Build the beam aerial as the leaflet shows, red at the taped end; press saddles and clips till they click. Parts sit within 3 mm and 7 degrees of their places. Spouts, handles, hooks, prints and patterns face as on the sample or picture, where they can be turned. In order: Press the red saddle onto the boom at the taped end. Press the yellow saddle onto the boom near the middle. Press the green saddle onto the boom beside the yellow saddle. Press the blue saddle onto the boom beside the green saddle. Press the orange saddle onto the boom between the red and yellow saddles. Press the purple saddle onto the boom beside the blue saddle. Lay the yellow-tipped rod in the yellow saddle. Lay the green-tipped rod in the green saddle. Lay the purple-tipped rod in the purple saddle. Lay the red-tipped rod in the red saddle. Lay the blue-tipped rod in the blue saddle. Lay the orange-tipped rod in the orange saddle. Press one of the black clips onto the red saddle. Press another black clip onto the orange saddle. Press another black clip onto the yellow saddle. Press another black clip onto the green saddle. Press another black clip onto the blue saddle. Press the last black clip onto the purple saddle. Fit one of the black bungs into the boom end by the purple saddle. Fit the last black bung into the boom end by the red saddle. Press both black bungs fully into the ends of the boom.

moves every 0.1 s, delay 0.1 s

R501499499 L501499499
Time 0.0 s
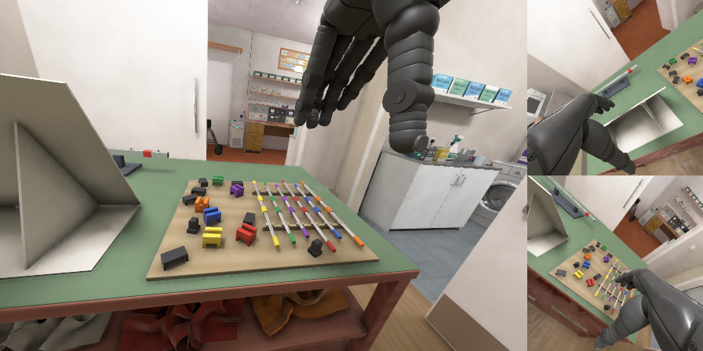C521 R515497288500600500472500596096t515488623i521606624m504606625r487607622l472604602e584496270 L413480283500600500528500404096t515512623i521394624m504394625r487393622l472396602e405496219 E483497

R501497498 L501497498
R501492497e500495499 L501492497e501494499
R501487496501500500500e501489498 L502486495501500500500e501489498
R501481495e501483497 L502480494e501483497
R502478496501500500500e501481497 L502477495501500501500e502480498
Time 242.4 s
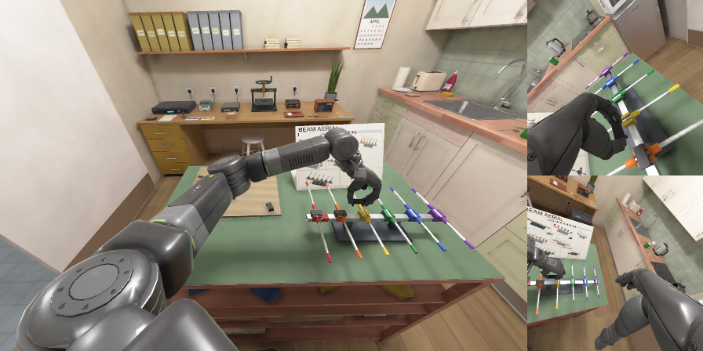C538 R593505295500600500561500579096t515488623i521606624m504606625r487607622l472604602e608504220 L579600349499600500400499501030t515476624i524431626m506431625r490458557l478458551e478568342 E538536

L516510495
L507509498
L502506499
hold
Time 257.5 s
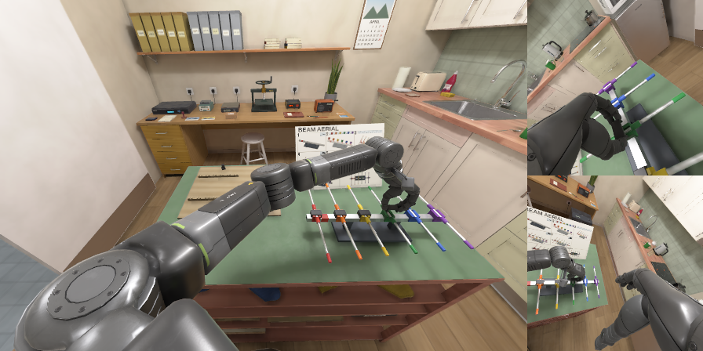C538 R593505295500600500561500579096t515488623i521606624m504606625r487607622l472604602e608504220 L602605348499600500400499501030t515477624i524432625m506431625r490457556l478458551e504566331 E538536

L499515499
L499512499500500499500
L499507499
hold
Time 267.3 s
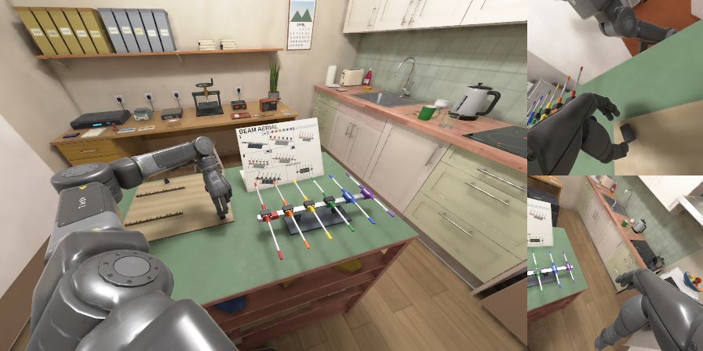C538 R593505295500600500561500579096t515488623i521606624m504606625r487607622l472604602e609504220 L455618363500600500442500581048t515485624i524422625m506421625r490460566l478461559e402560323 E538536

hold
hold
hold
L500505500500501500500
L500511500
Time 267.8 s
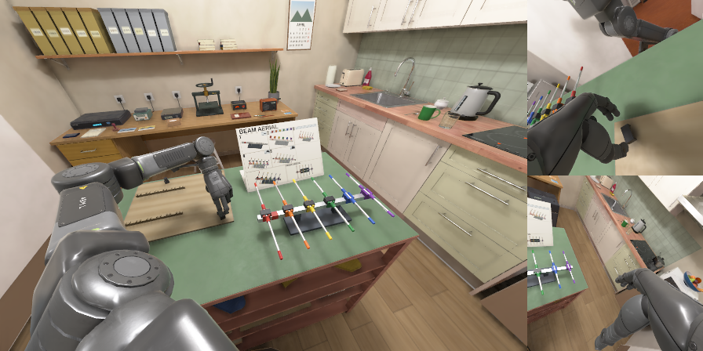C538 R593505295500600500561500579096t515488623i521606624m504606625r487607622l472604602e609504220 L456619363500600500442500581048t515485624i524422625m506421625r490460566l478461559e402560323 E538536

L500518500
L500519500
L500516499
L500510499
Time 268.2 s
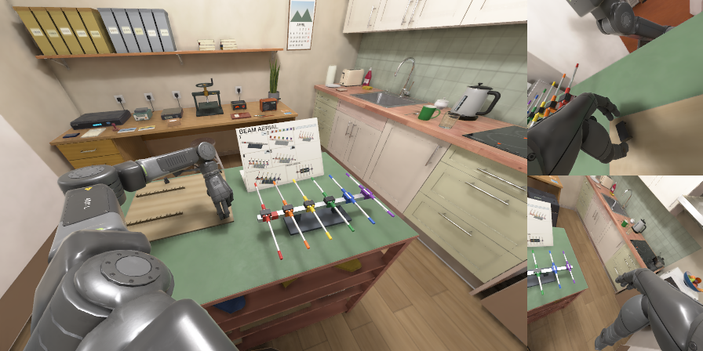C538 R593505295500600500561500579096t515488623i521606624m504606625r487607622l472604602e609504220 L455626363500600500442500582048t515485624i524422625m506421625r490460566l478461559e403562324 E538536

L501505499
Lt500497500i500503500m500502500
Lt500495500i500505500m500504500
L500499499i500505500m500504500
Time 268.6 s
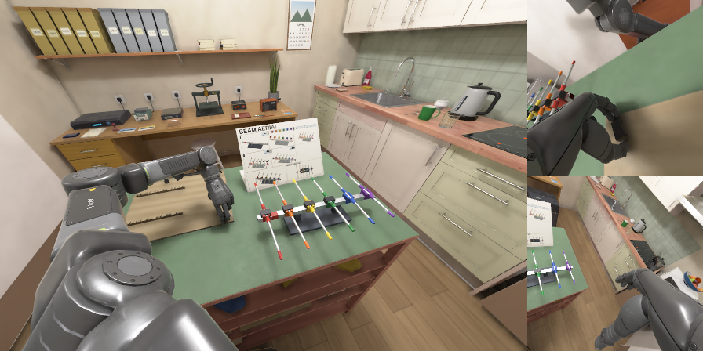C538 R593505295500600500561500579096t515488623i521606624m504606625r487607622l472604602e609504220 L455628363500600500442500582046t515484624i524423625m506422625r490460566l478461559e403563324 E538536

Lt500496500i500505500m500504500
Lt500496500i500505500m500504500
Lt500496500i500505500m500504500
Lt500496500i500505500m500504501
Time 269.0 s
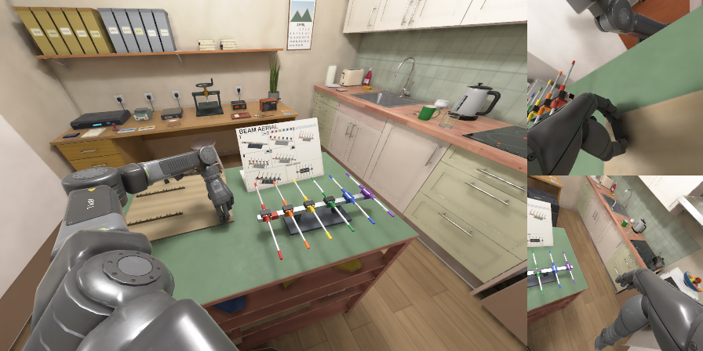C538 R593505295500600500561500579096t515488623i521606624m504606625r487607622l472604602e609504220 L455628363500600500442500582034t515478624i524430626m506428625r490460566l478461559e403563324 E538536

Lt500501500i499500500m500504501
Lm500505500
Lt500493499i499504499m500502499
Lt501484497i499508498m500503498r500500497l501500497
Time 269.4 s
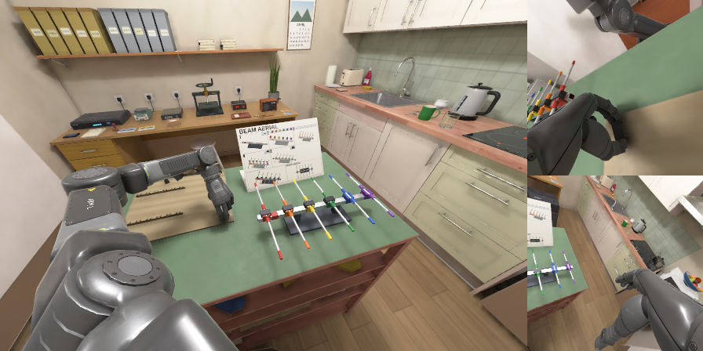C538 R593505295500600500561500579096t515488623i521606624m504606625r487607622l472604602e609504220 L455628363500600500442500582033t515479625i523431625m506432626r490460566l478461559e403563324 E538536

Lt501479495i499510498m500505497
L501495499t502482496m500507498r500500497
L501487499i499510498m500508498r500500497l501499498
L502473499500499500500l501499498
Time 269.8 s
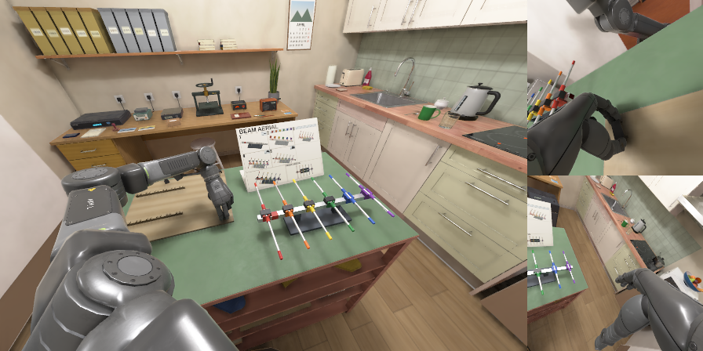C538 R593505295500600500561500579096t515488623i521606624m504606625r487607622l472604602e609504220 L455626363500600500442500582030t515477624i523432626m507431625r490460562l479461556e403562324 E538536

L504460500500497500500m499508497r500500497l500500498
L512452500500493500500r500500497l500500498
L523450500500488500500
L537454500500485500500m500507498r500499498l500499498e507497507
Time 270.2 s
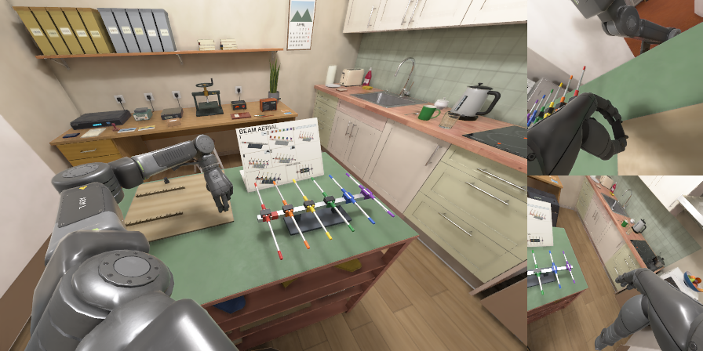C538 R593505295500600500561500579096t515488623i521606624m504606625r487607622l472604602e609504220 L458612363500600500437500578030t515477624i524432626m506431625r490460559l479460554e402559323 E538536

L548464502500484500500
L556477502500484500500
L560489502500483500500r499499499l500499499
L562495502500483500500
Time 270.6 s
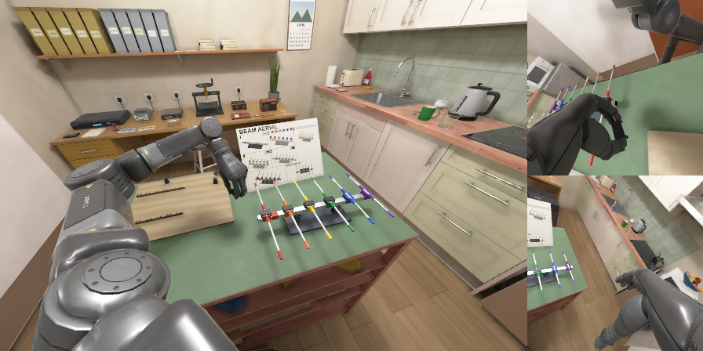C538 R593505295500600500561500579096t515488623i521606624m504606625r487607622l472604602e609504220 L480600364500600500420500560030t515477624i524432626m506431625r490459557l479459552e409562329 E538536

L562497502500483500500
L562498502500483500500r500499499
L562498501500483499500
L562498502501484499500
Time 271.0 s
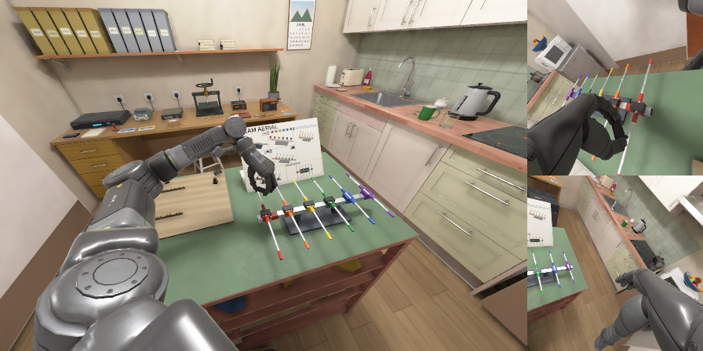C538 R593505295500600500561500579096t515488623i521606624m504606625r487607622l472604602e609504220 L502599366499600499410500543030t515477624i524432626m506431625r490458556l478458551e423568337 E538536

L561498502501484500500e540505515
L562498502501483500500e541503513
L561498502501483500500e542502511
L562499501500483499500e546502510
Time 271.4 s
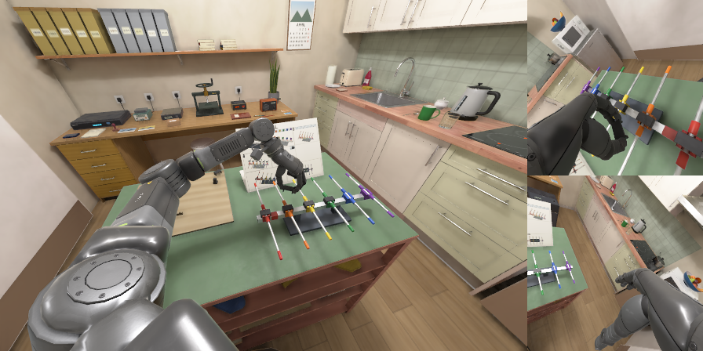C538 R593505295500600500561500579096t515488623i521606624m504606625r487607622l472604602e609504220 L526599367500600500402500522030t515477624i524432626m506431625r490457556l478458551e439570342 E538536

L561499501500483499500
L561498502501483500500
L562499502501483500500
L561500502501484500500
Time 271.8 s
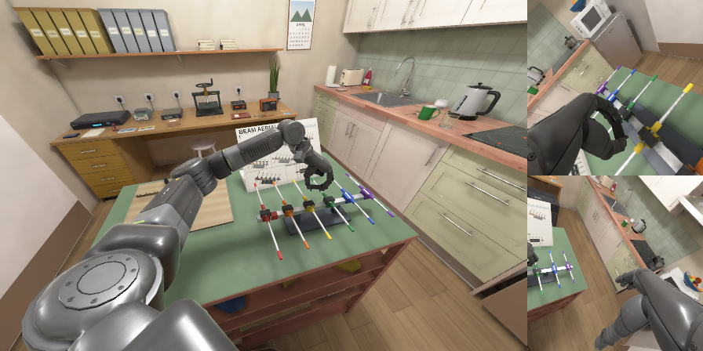C538 R593505295500600500561500579096t515488623i521606624m504606625r487607622l472604602e608504220 L553598368500600499400500496030t515477624i524432626m506431625r490457556l478458551e459569344 E538536

L557503502501484500500
L549506502501486500500
L539510501501489500500
L525511501501493500500
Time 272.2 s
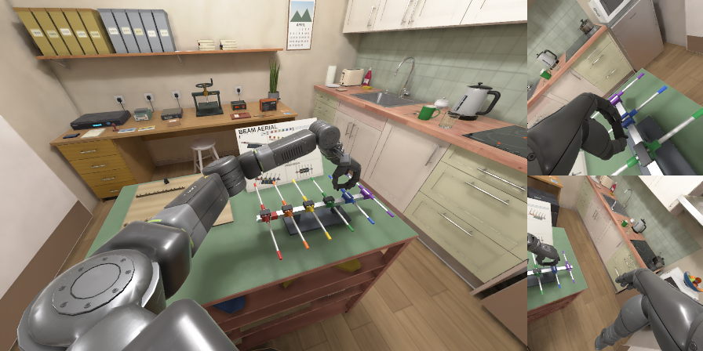C538 R593505295500600500561500579096t515488623i521606624m504606625r487607622l472604602e608504220 L571600369500600499402499479030t515477624i524432626m506431625r490457556l478458551e477568342 E538536

L513511501
L505508501
L501505500
hold
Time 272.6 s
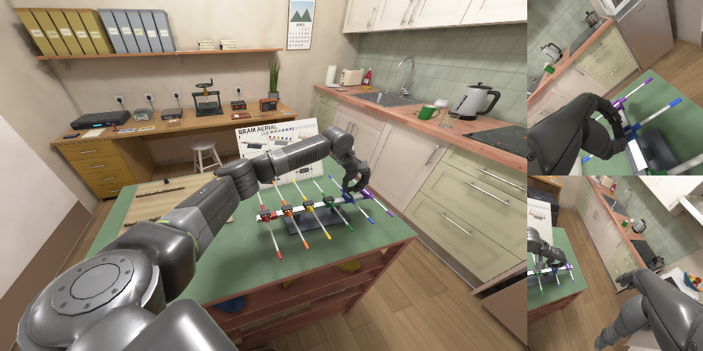C538 R593505295500600500561500579096t515488623i521606624m504606625r487607622l472604602e608504220 L577604370500600500403500475030t515477624i524432626m506431625r490457556l478458551e481569341 E538536

L499500499
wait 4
L499499499
L498499499
hold
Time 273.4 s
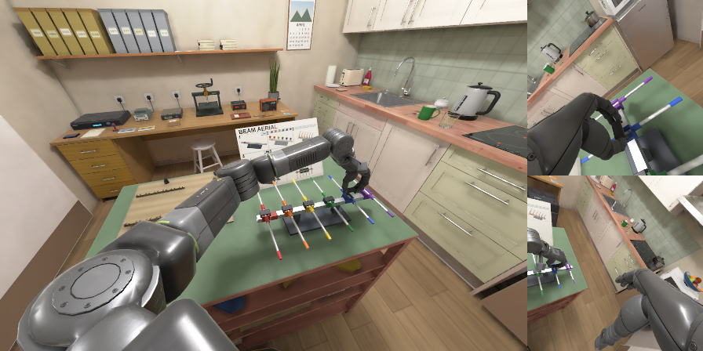C538 R593505295500600500561500579096t515488623i521606624m504606625r487607622l472604602e608504220 L577604370500600500403500475030t515477624i524432626m506431625r490457556l478458551e481570341 E538536

hold
hold
L498505499500499499500
L497512499
L497515500
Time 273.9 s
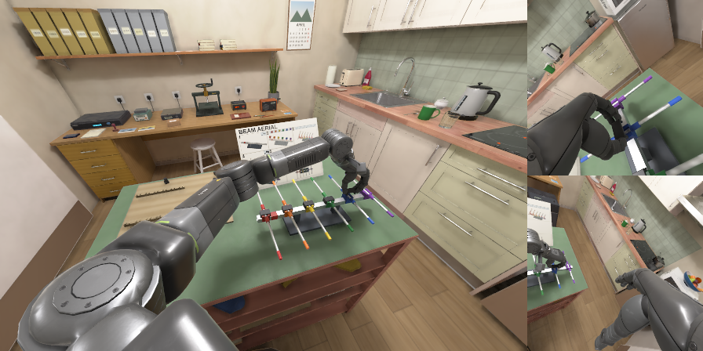C538 R593505295500600500561500579096t515488623i521606624m504606625r487607622l472604602e608504220 L576606370500600500403500474030t515477624i524432626m506431625r490457556l478458551e480571341 E538536

L498512500
L499507500
L499503499
hold
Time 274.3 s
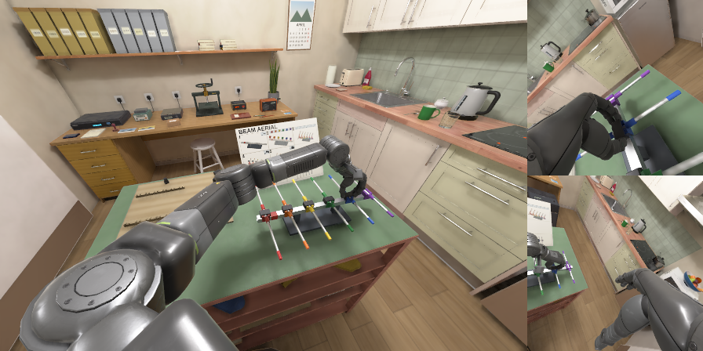C538 R593505295500600500561500579096t515488623i521606624m504606625r487607622l472604602e608504220 L576610370501600500403501474030t515477624i524432626m506431625r490457556l478458551e479573341 E538536

hold
L499502499t502478494i499513496m499509497
L499503499t503465487i498519493m499515493
L499506499t505459482i497523492m499519492
L499508499t505458481i497523492m499519492
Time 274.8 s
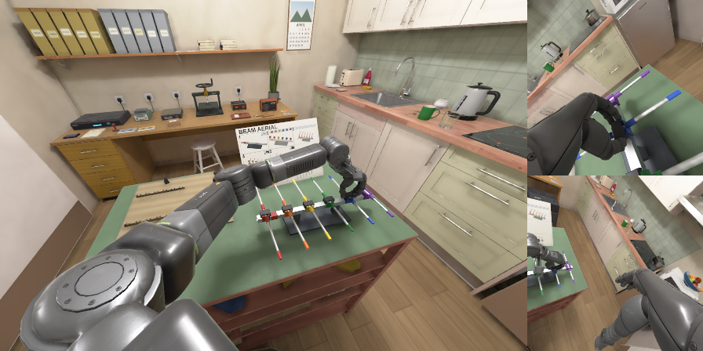C538 R593505295500600500561500579096t515488623i521606624m504606625r487607622l472604602e608504220 L577611370501600500403501474029t515476624i524433625m506432624r490457556l478458551e479573341 E538536

L499509499
L499510500
hold
hold
